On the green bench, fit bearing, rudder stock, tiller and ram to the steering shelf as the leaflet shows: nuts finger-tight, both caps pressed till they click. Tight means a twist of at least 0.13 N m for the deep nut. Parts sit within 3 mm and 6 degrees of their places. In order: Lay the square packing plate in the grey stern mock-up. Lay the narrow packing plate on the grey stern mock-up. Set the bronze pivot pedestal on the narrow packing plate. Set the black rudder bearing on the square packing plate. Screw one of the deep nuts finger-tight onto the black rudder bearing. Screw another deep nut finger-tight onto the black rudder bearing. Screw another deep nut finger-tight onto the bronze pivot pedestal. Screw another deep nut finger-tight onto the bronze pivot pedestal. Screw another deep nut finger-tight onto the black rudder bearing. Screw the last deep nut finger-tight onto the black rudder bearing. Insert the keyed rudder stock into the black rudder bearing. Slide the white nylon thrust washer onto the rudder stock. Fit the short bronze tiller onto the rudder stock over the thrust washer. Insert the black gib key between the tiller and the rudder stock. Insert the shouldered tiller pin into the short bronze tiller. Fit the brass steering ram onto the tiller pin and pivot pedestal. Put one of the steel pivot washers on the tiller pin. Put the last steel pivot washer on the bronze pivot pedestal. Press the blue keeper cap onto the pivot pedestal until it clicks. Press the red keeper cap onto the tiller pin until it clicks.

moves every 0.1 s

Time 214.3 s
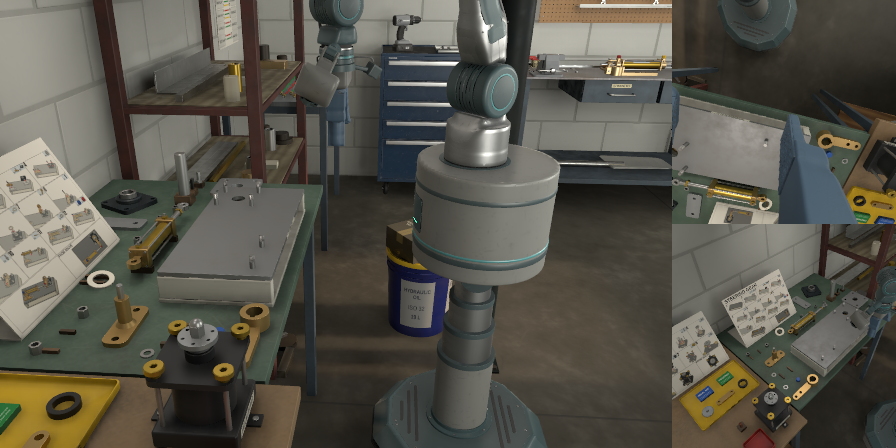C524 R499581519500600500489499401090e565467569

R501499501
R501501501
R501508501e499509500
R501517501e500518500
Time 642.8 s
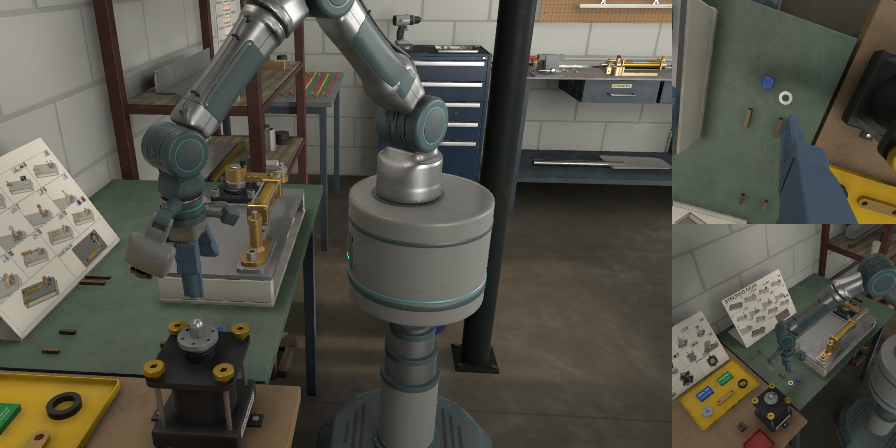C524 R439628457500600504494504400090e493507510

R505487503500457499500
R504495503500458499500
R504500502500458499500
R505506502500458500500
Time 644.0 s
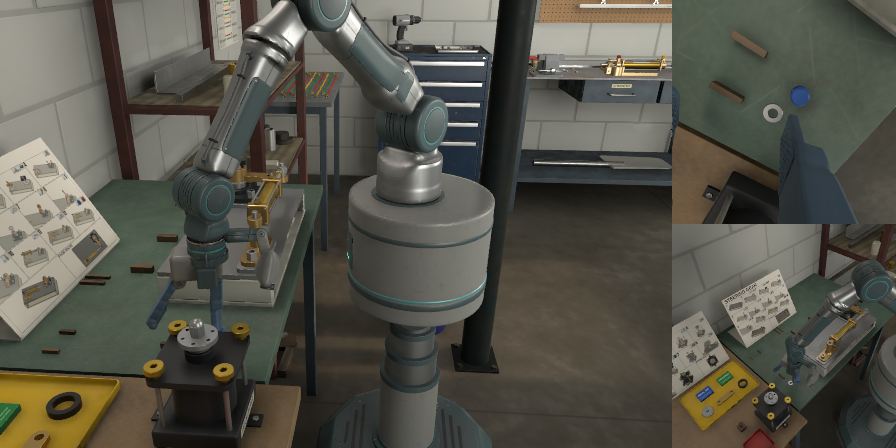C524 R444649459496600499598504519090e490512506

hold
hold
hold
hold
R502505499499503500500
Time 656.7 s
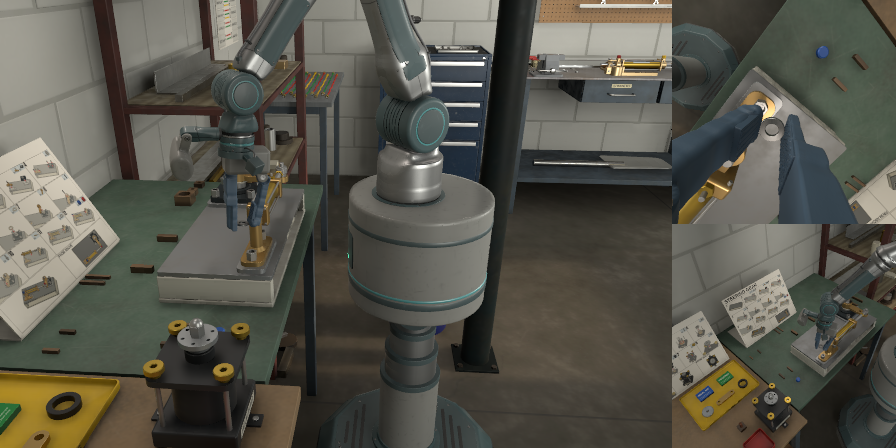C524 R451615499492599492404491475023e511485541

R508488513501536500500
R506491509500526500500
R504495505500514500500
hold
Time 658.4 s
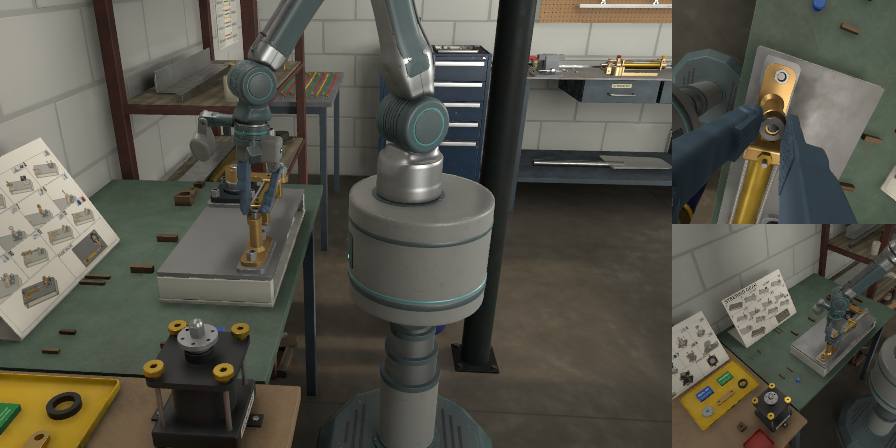C524 R455614513491600496401492508023e518481548

R500500502
R500502502
R501503501
R501504501
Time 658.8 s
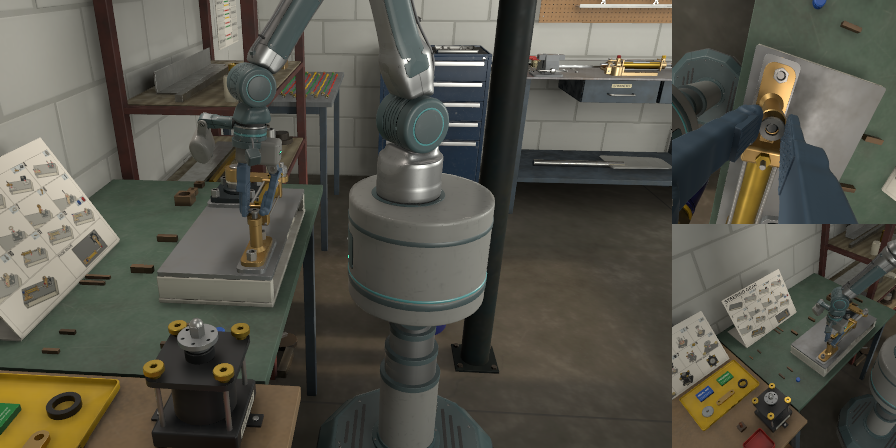C524 R454615513491600496401492508023e517482548

R501504501
R501504501
R501503501
R501499501
hold
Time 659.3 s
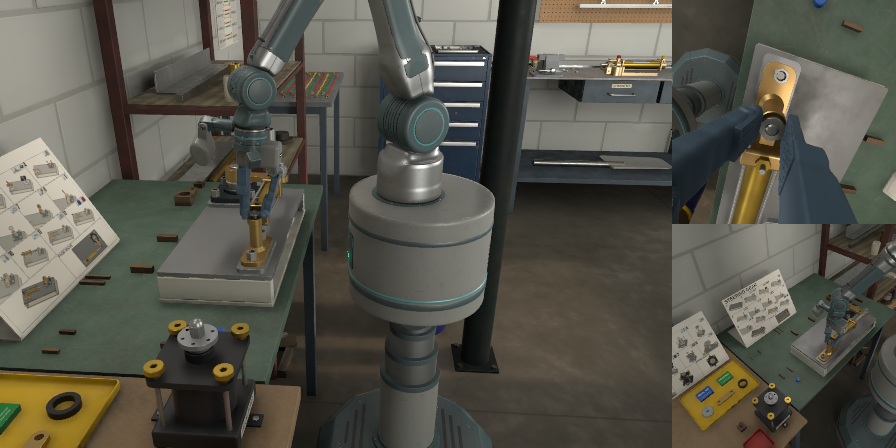C524 R454617513491600496401491508023e516482547

hold
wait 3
R501499501500500500510
R500499501500500500509
hold
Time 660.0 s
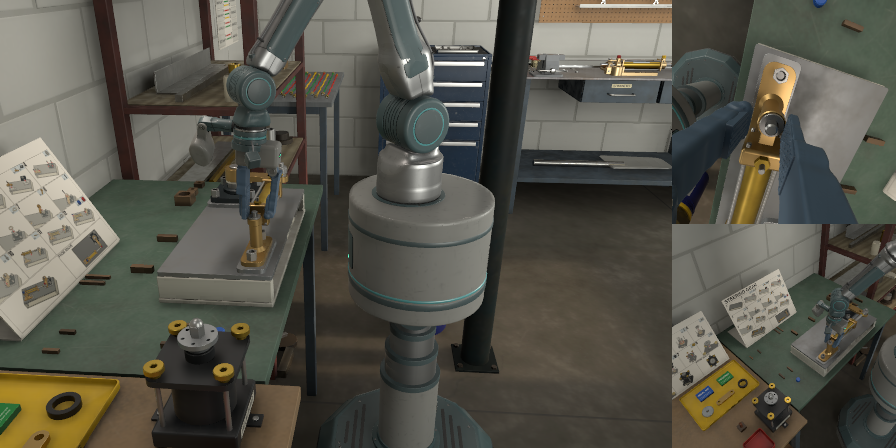C524 R454617513491600496401492508032e516482547

hold
hold
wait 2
R501486501
R500477498
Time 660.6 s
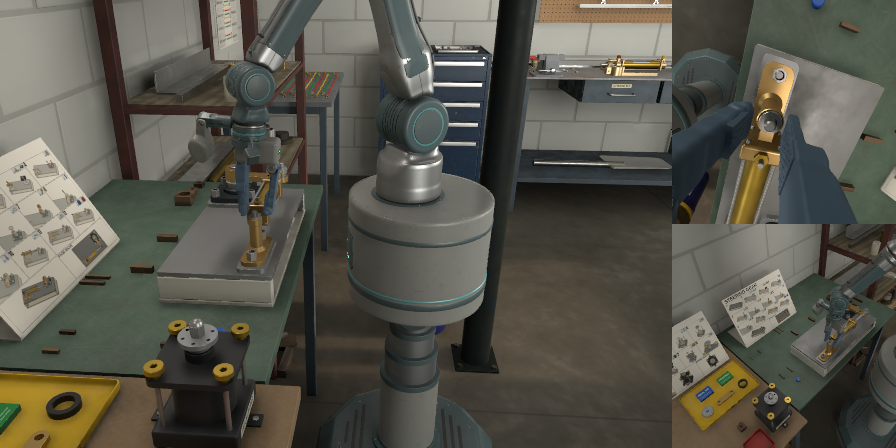C524 R454613513491600496401492508032e517482548

R498492485500498500500
R494516471501495499500
R490531462502494497500
R490533460501494497500
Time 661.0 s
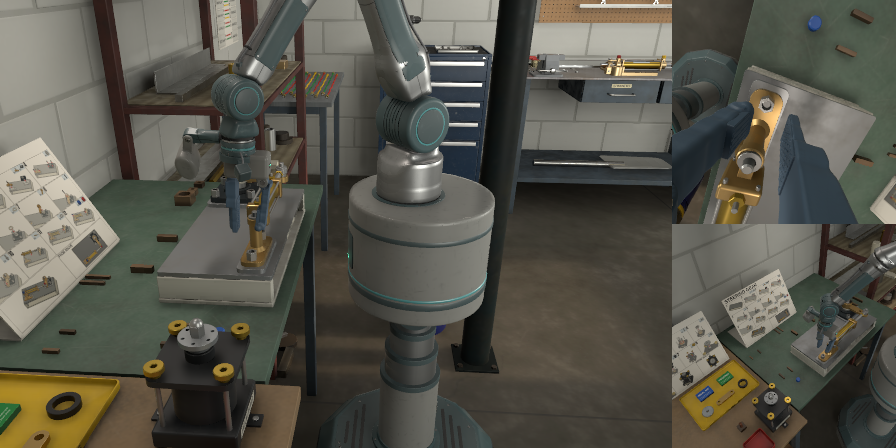C524 R450621500494600497400494501032e510485540

R492532460500494498500
R493531461500493499500
R492532461500493499500
R491532461500494499500
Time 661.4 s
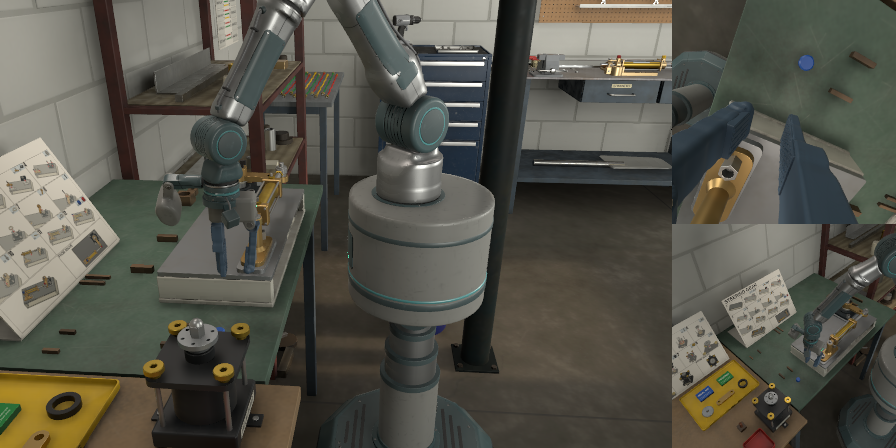C524 R447635482497600499400497491032e497496524

R491532461501494499500
R492530463501494499500
R494524470500496499500
R496516479499497499500
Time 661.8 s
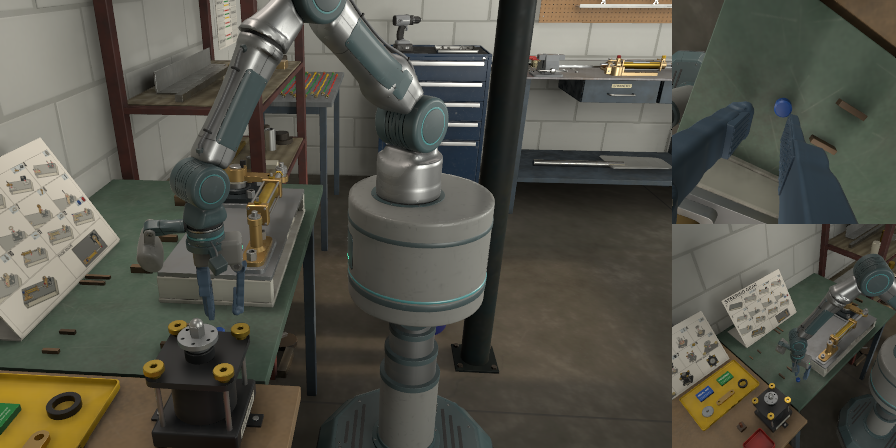C524 R443648468500600501401500484032e489509511

R498507490
hold
hold
hold
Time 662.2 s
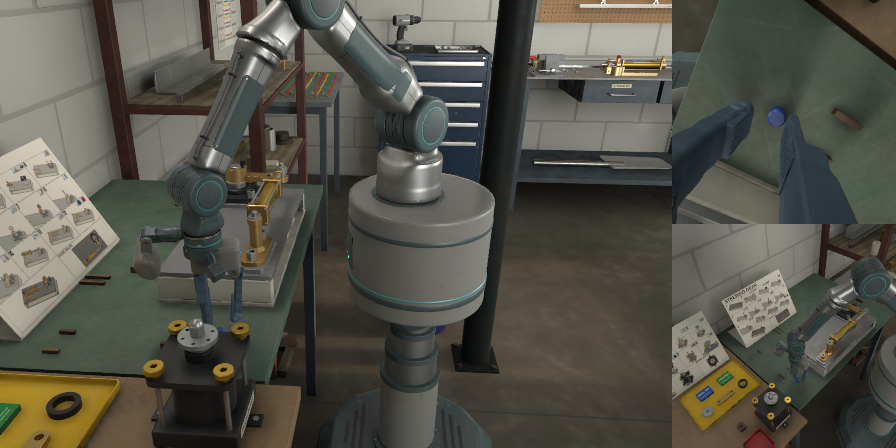C524 R443649466500600500402500482032e488512509

R499505501
R498511502
R498514502
R500512502
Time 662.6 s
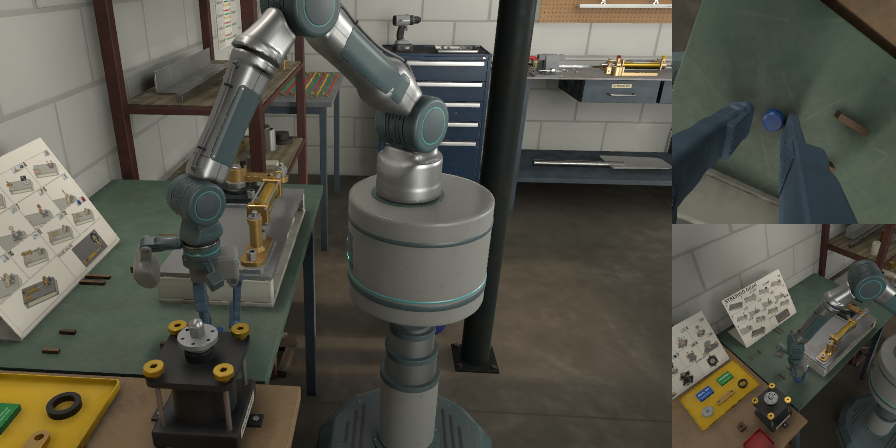C524 R442653466500600500402500483032e486515508

R501509501
R501506501
R501504501
R501503501
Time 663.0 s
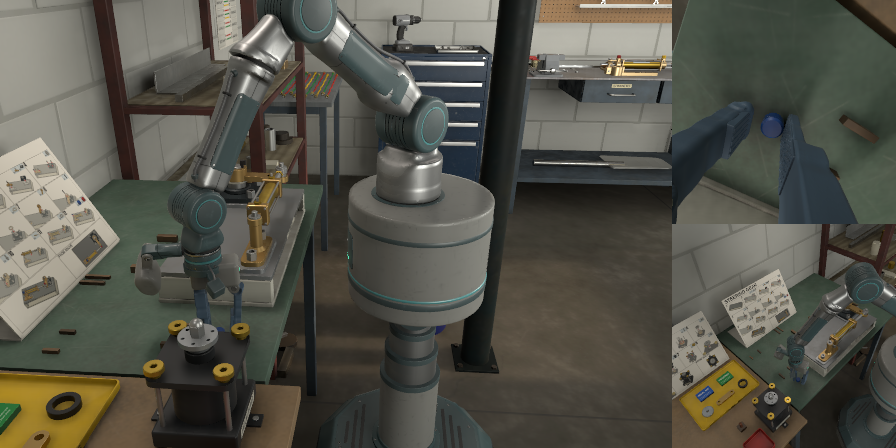C524 R442657466500600500402500483032e484517507

hold
hold
R501501501500500500468
hold
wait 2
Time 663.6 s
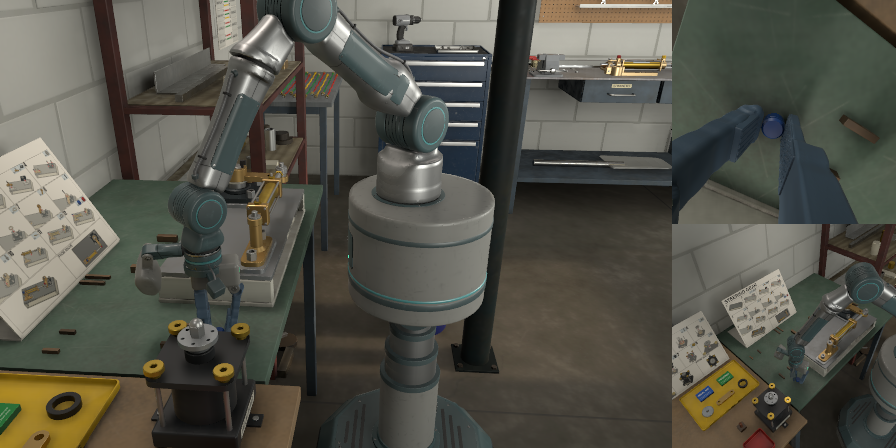C524 R442657466500600500402500483021e484517506

hold
hold
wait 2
R501493501
R502484503
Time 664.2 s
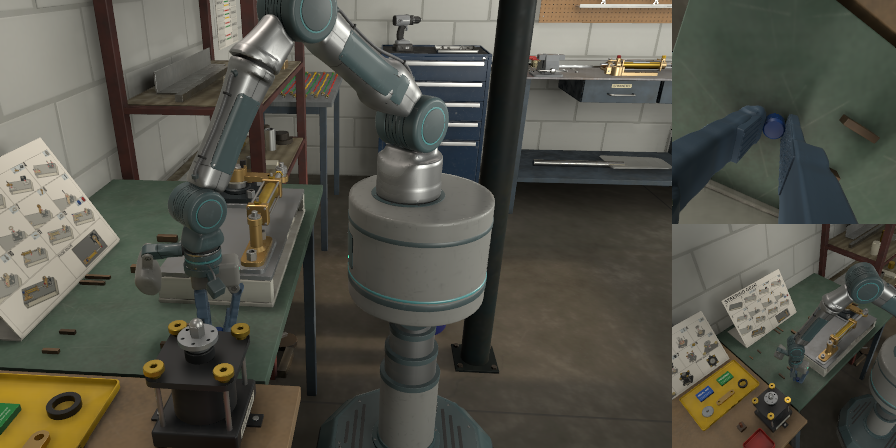C524 R442657466500600500402500483020e485516507

R506471514500503500500
R511461526500506500500
R513456533500507500500
R514455535501508500500
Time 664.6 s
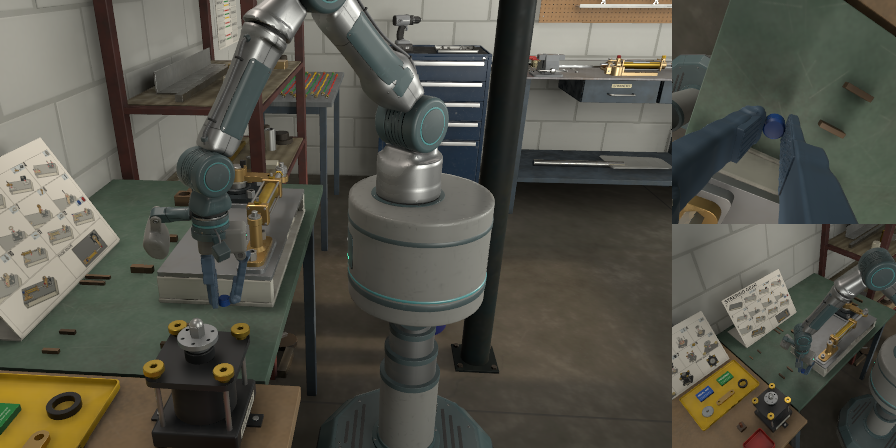C524 R445642476499600499401499490020e492504517

R514455535501508500500
R514455535501508499500
R514456535501508499500
R513457533501507500500
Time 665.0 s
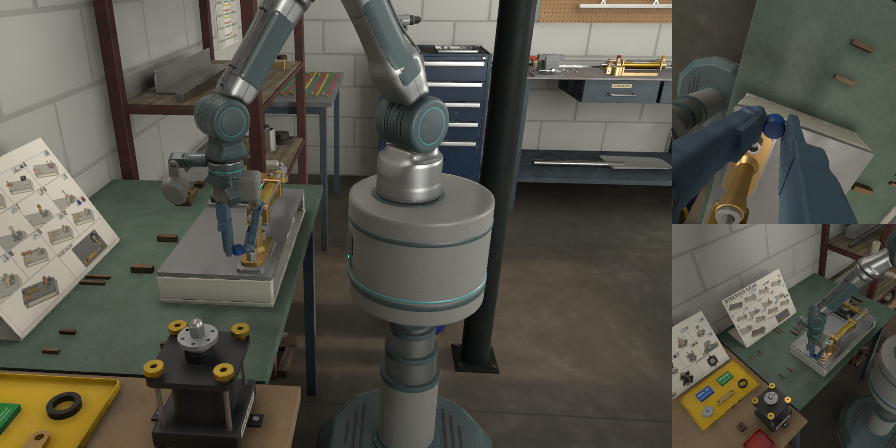C524 R451623491499600499400499502020e504490532

R511465527501506500500
R508475520501504499500
R504487510501502499500
R502495503
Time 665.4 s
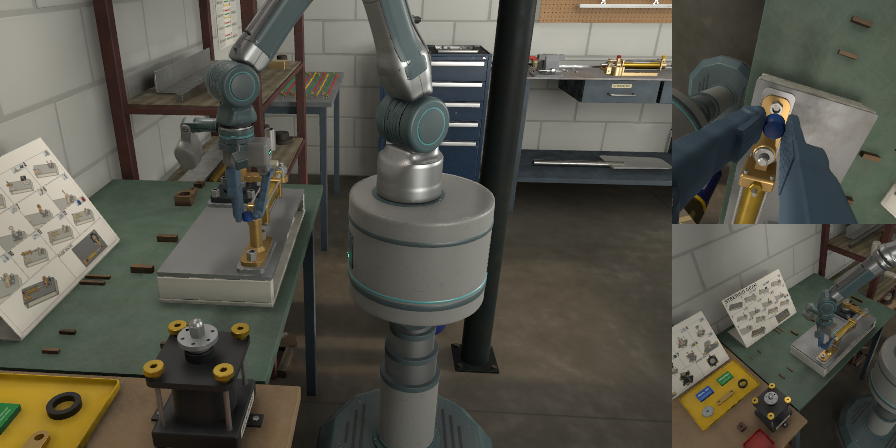C524 R454612499499600500400500508020e513484541

hold
hold
R502499516
R503499530
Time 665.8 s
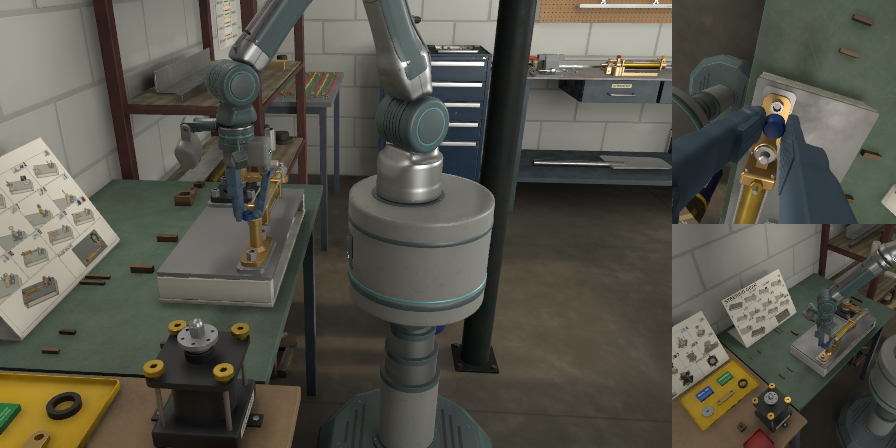C524 R454612500500600500400500508020e513484542

R504500534
R504500529
R503500517
hold
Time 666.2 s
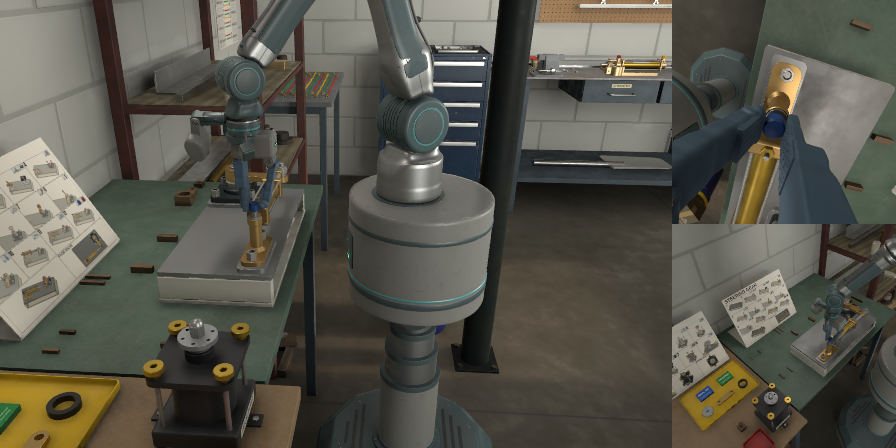C524 R455612513500600499400500508020e516482547

hold
hold
R501501501
R501503501
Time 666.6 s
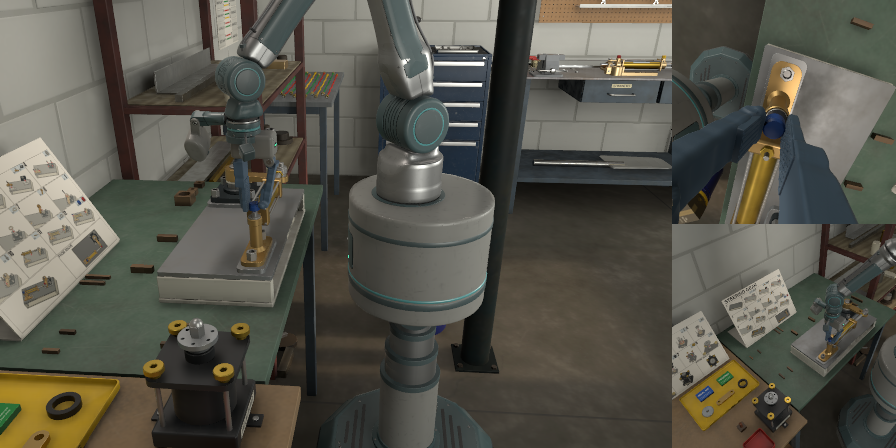C524 R455612513500600500400500508020e515482547

R501504500
R501504500
R502504501
R502506501
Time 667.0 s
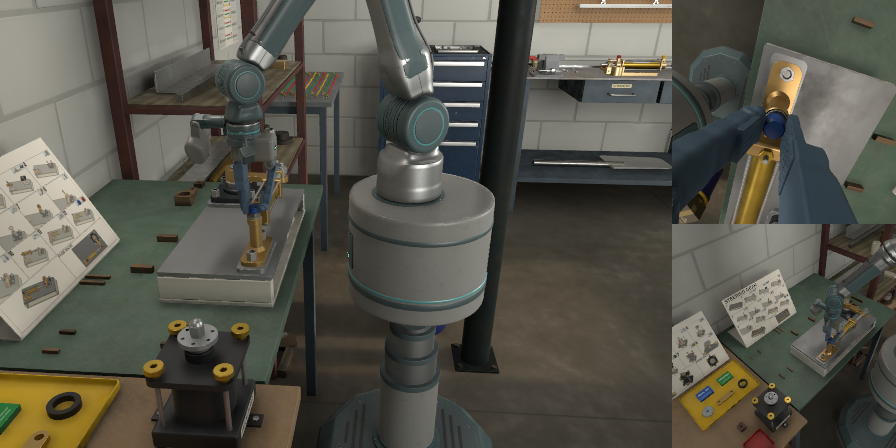C524 R455614513499600500400499508020e515482546

R502508500
R502509500
R502510500
R502506499
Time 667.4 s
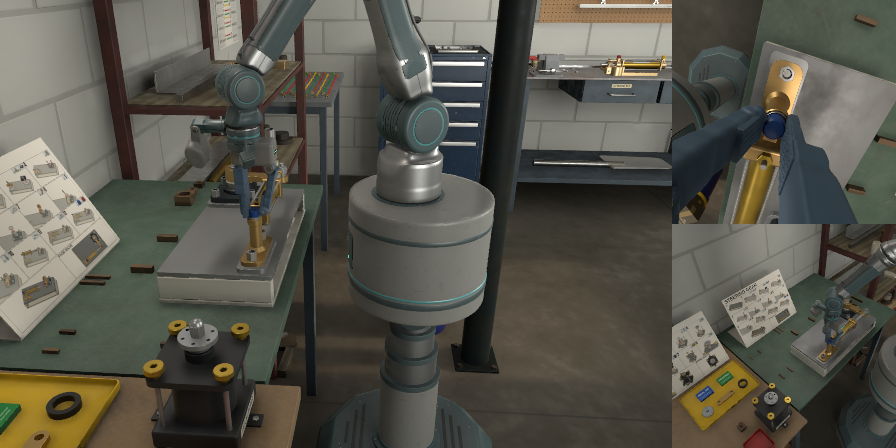C524 R455616513500600500400500508020e513483545

hold
hold
R502502500500500500511
R501499501
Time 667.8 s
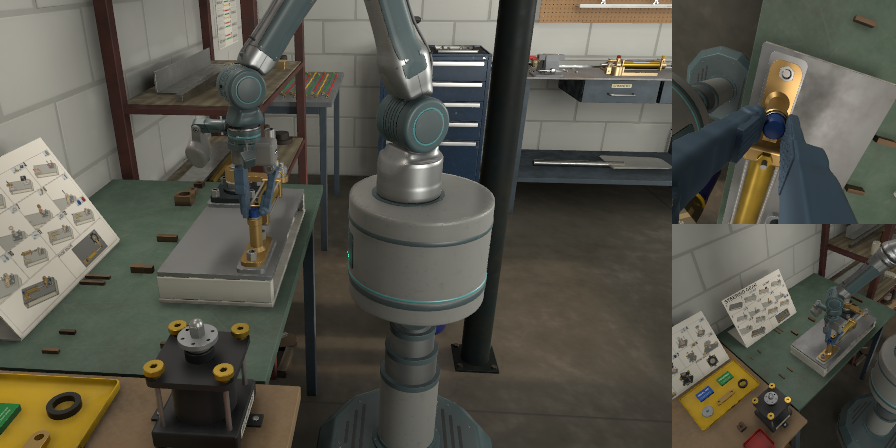C524 R455616513499600500400499508020e513483546

hold
hold
hold
hold
hold
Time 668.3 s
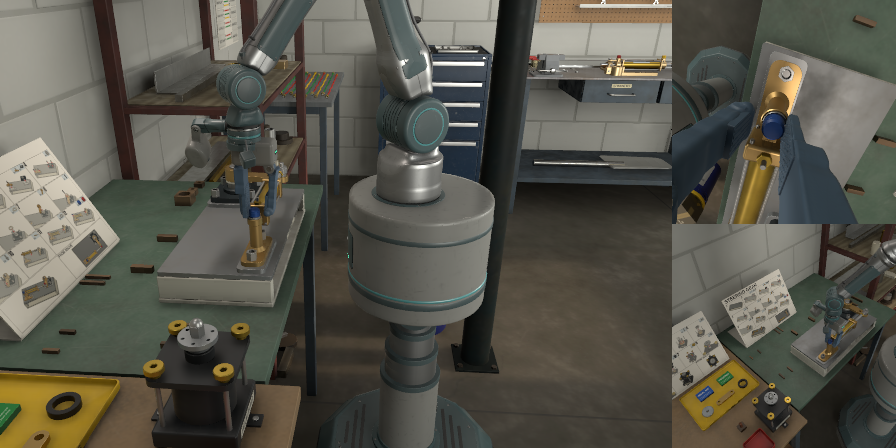C524 R455616513499600500400499508031e513483546

R500484501
R496471503499501500500
R483471512497506501500
R467480520495511500497
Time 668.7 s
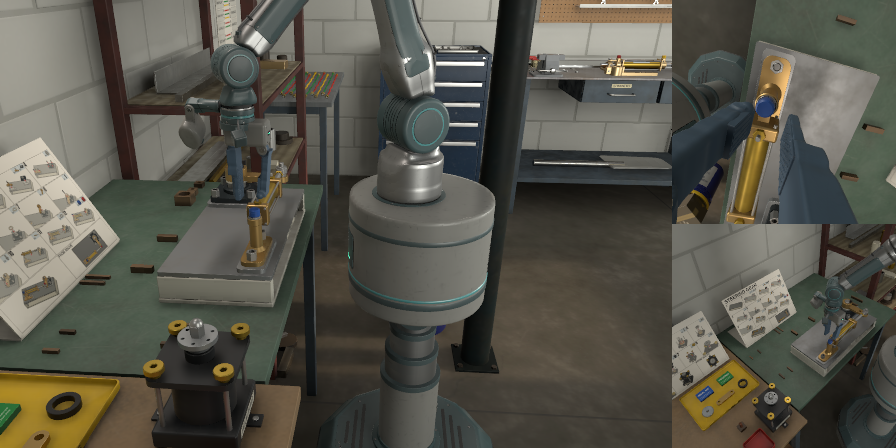C524 R450606516498600497401499514031e517481549

R456484525493513500500
R453485527493514501500
R454484528493515502500
R454484528493515503500
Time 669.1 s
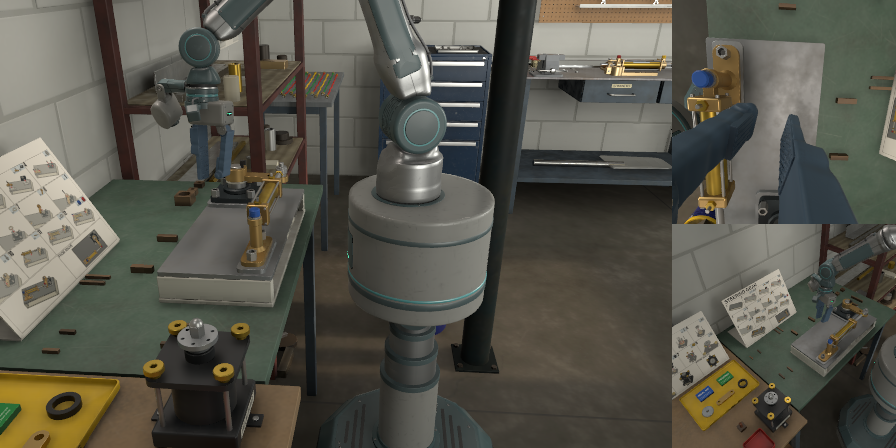C524 R429600528496599486406501535028e510483554

R453487528493515503500
R452489528494515504500
R452492529494516504500
R452493529494516504500
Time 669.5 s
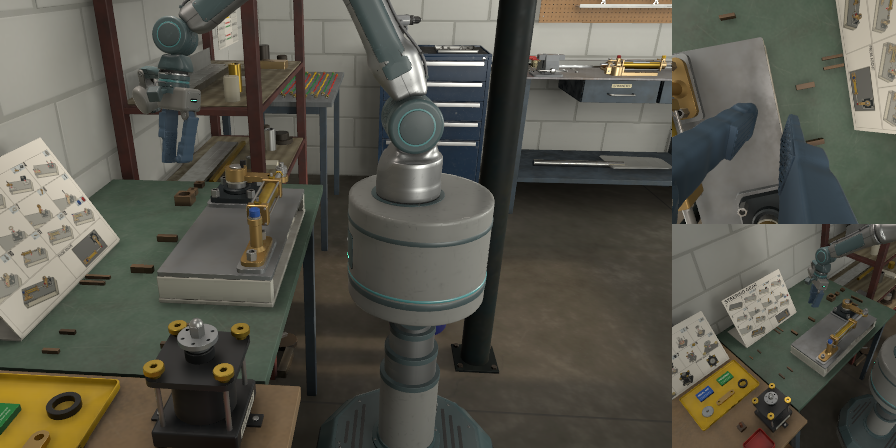C524 R407596541488597477417502556028e500487559

R451496529494516505500
R451498528494515505500
R451499528494515506500
R450499529494516506500
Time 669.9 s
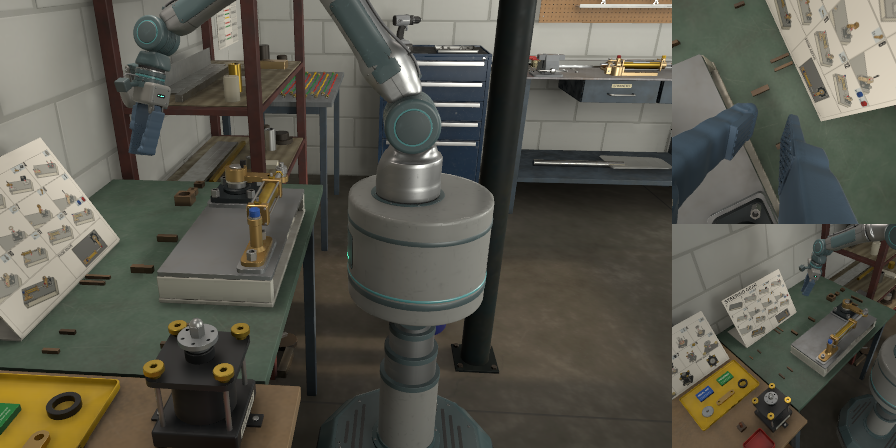C524 R385595553476593472432504573028e489493565

R451498529495516506500
R450498529495516507500
R450498529495516507500
R450499529496516507500
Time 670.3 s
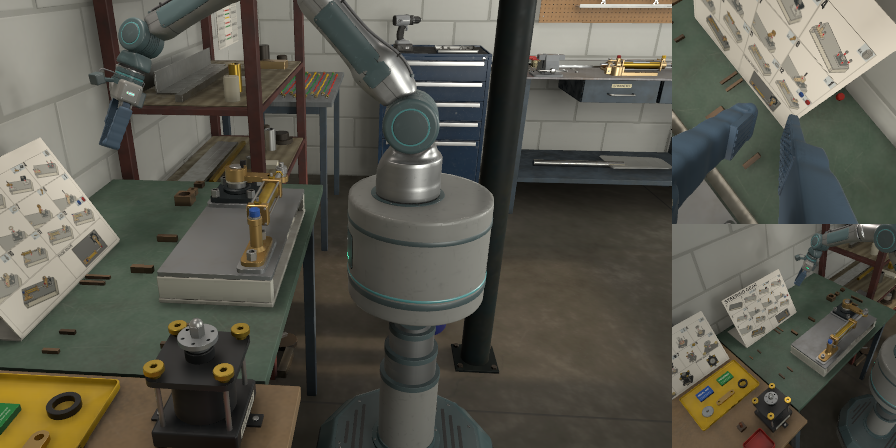C524 R363595567462588472450506587028e477501571

R450499529496517508500
R450498529497517508500
R451498530497516508500
R453498527498515508500
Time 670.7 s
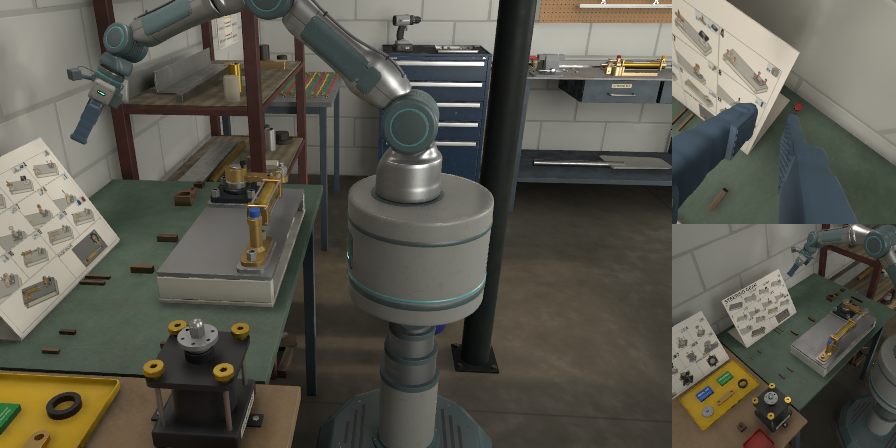C524 R341595580448582479472507596028e467512576

R462498522499513507500
R473498515499509506500
R486498508499505504500
R497498501500502502500
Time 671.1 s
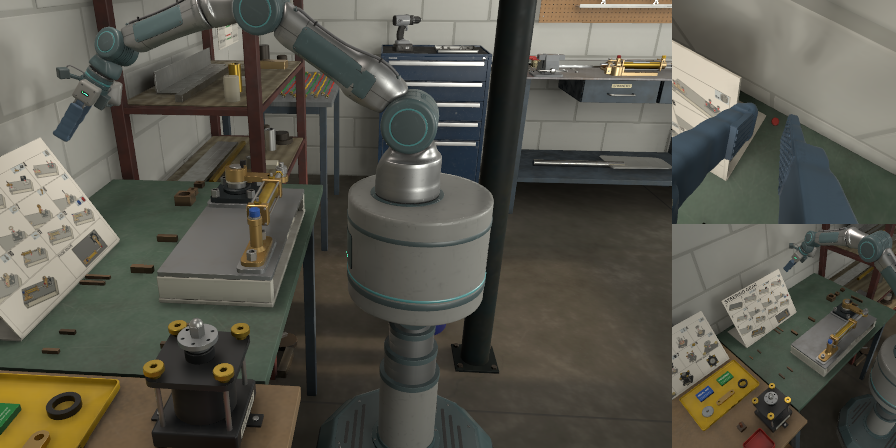C524 R331594586441579483482507598028e461521578

R501498498
hold
hold
hold
hold
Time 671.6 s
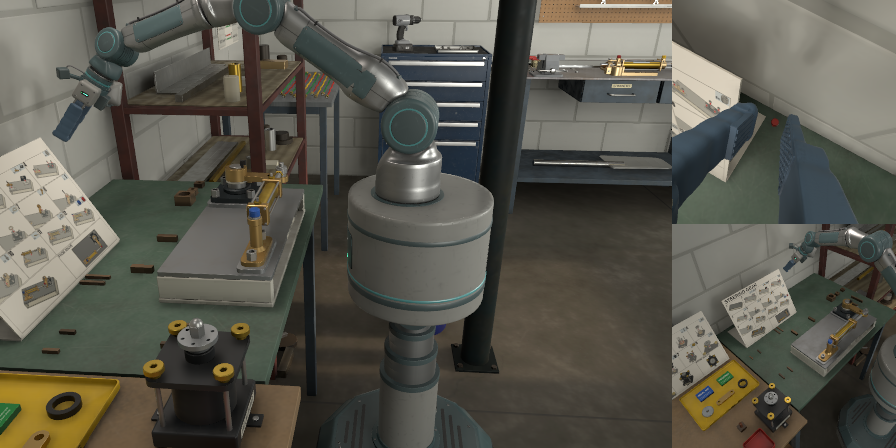C524 R331594586440579484483507598028e461520578

R501498498
hold
hold
hold
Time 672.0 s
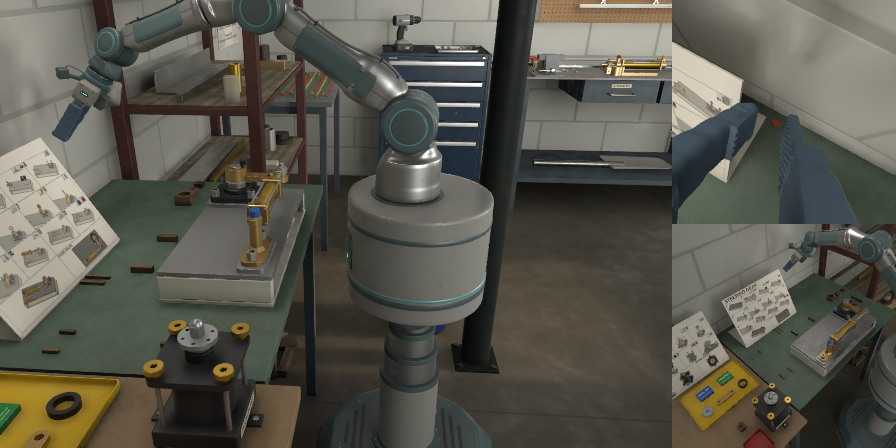C524 R331594585440579484483507598028e461520578

B501500500
B509500499
B520501498
R499501500 B528501498
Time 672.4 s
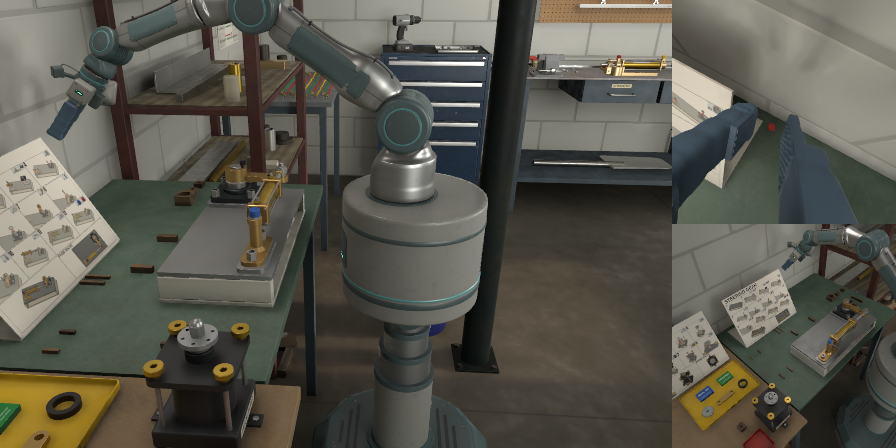C524 R326594587440578484483507598028e457520578

B526501498
B515501499
hold
hold
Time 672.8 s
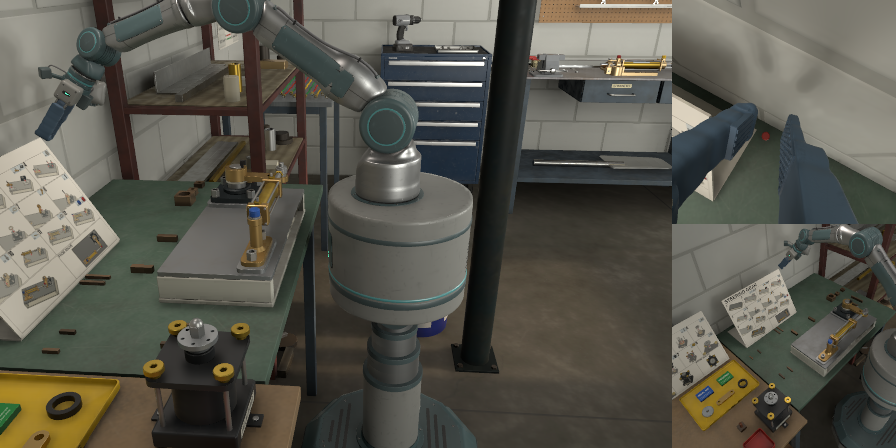C524 R321594587440578484483507598028e451519579

hold
hold
hold
hold
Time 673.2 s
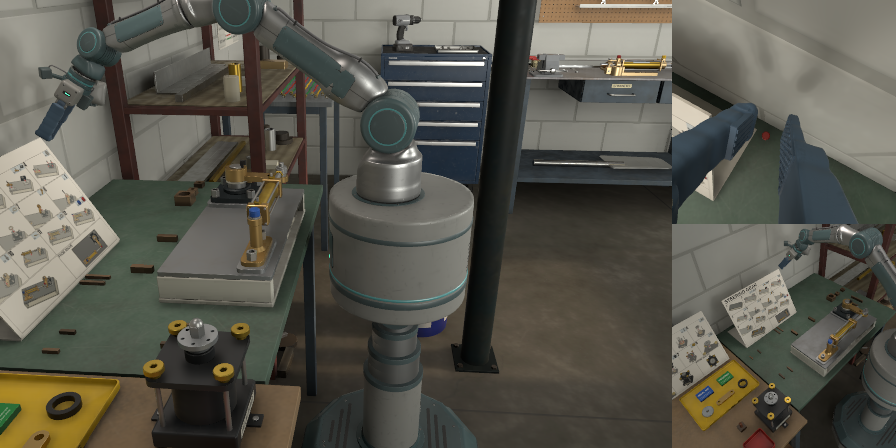C524 R320594587440579484483507598028e450520579

hold
R501512499
R501528499
R501544498
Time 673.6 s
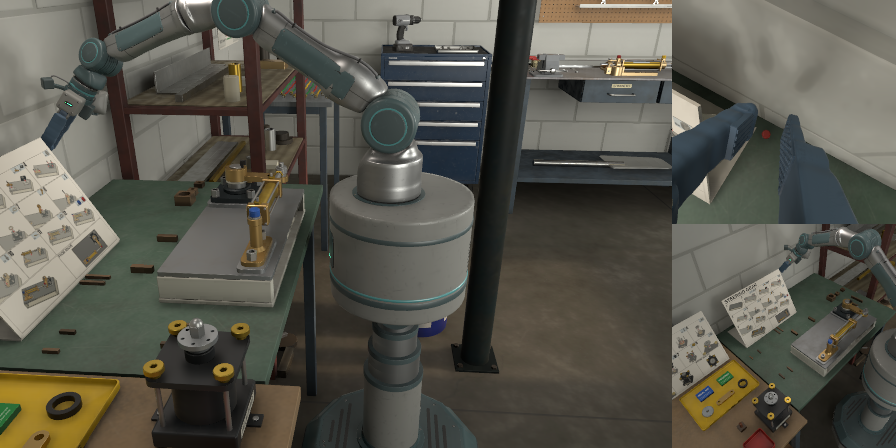C524 R320603587440579484483507598028e449522579

R501551498
R502555498
R502555498
R502555498
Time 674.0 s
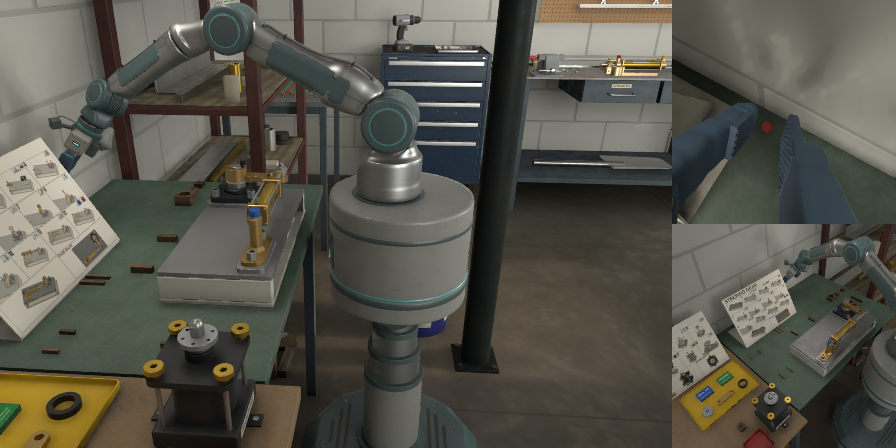C524 R320627586440579484483507598028e443531580

R502553498500499500500
R501542498
R501529499
R502514499
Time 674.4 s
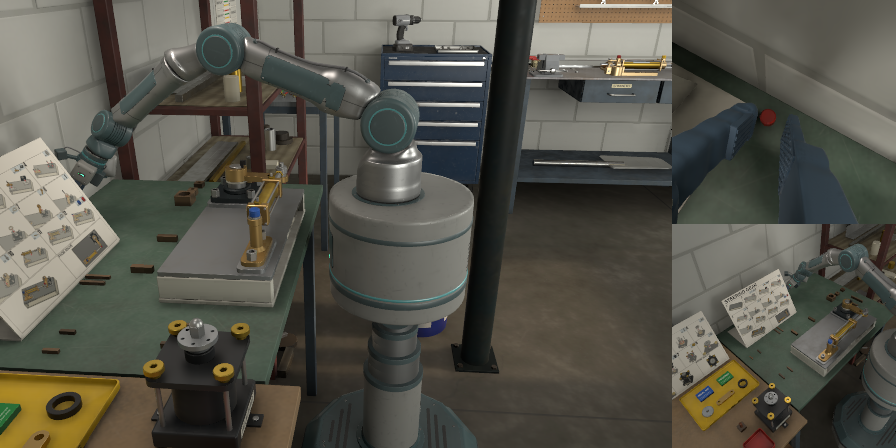C524 R320644586441579484482507598028e439542581

hold
R502498500
hold
hold
hold
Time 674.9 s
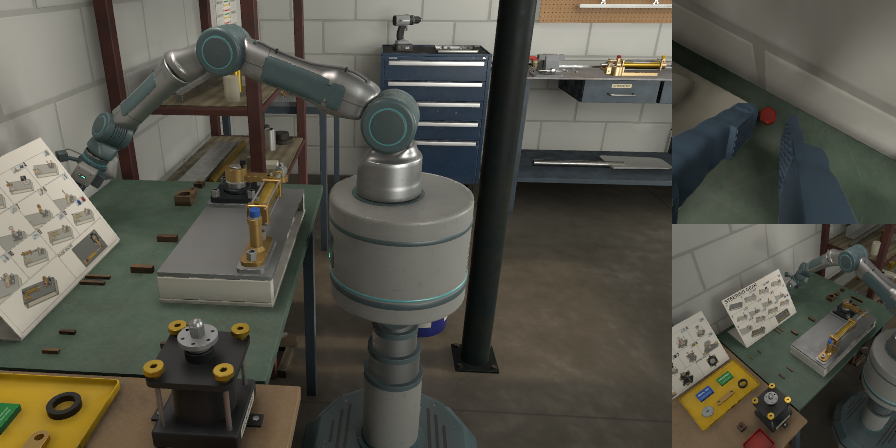C524 R320645586441579484482507598028e438543581

R497507495502497501500
R492514491503495501500
R492514492502496501500
R494508496
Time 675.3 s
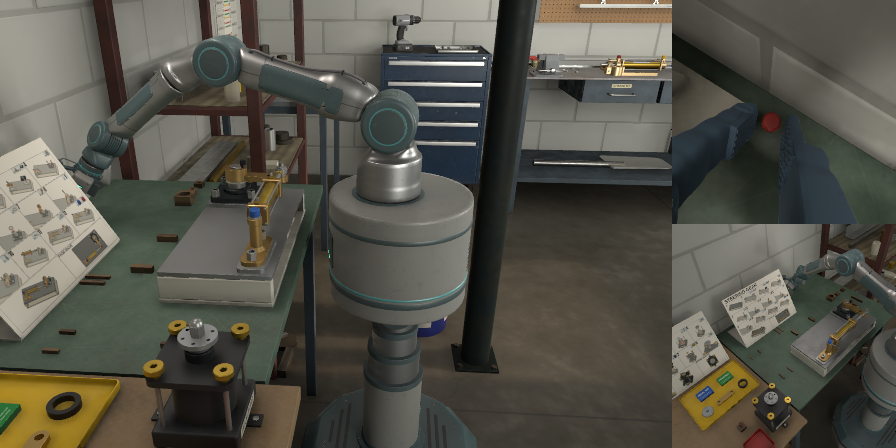C524 R317650583441579483477504597028e436548580

R495506497
R495508497
R496507498
R497504499
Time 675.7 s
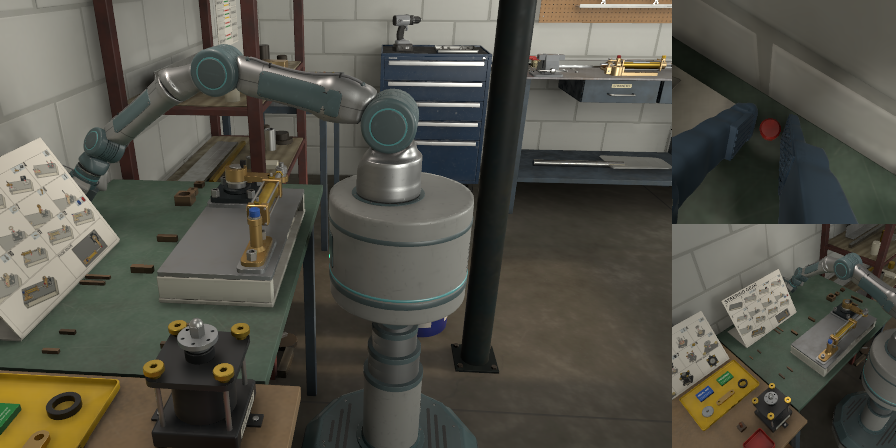C524 R315654583441579483477504597028e434554580

R498502499
R498502499
hold
hold
hold
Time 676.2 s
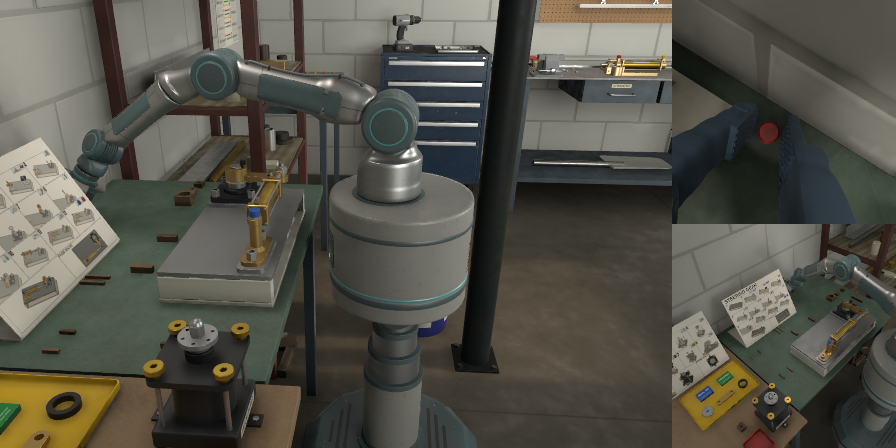C524 R314654582440579483477504597028e434556579

hold
R501500499500500500472
hold
hold
hold
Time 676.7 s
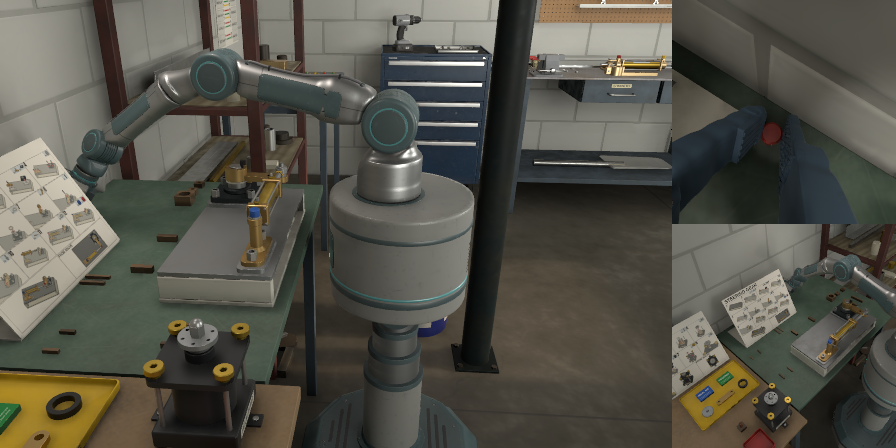C524 R313654582441579483477504597019e434556579

hold
hold
hold
hold
R507493501
